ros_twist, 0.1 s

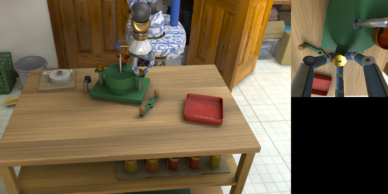R 547 -98 125, 0 -1 -100, -87 50 0, 26, tips 0 -20 146, 19 11 146, -18 11 146. Base. Camera 1601 -176 761, -80 8 -59, 8 100 2

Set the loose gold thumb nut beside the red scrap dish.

twist: {linear: {x: 0.000, y: -0.002, z: 0.017}, angular: {x: 0.00, y: 0.00, z: 0.00}}
gripper: {position: 0.011}
thumb: {thumb_x: 0.000, thumb_y: 0.000, thumb_z: 0.000}
index: {index_x: 0.000, index_y: 0.000, index_z: 0.000}
middle: {middle_x: 0.000, middle_y: 0.000, middle_z: 0.000}
cmd_vel: {linear: {x: 0.000, y: 0.000}, angular: {z: 0.00}}
